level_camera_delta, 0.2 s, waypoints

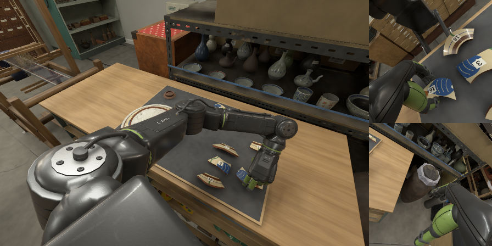R 469 229 -114, 0 100 0, 71 0 70, 96, tips 15 -12 123, 21 106 124, 4 106 125, -13 107 122, -28 104 102. L 238 561 257, 2 100 1, 54 -1 84, 34, tips 15 -22 124, 24 -72 125, 7 -70 125, -10 -40 58, -21 -40 53. Base. Head 46 46. Camera 592, 0 72 70, 100 0 0

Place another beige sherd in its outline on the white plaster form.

R500500500t500500500 L499494500500500500485t500489498i499506499m500505499r500499498l500500499 E499500
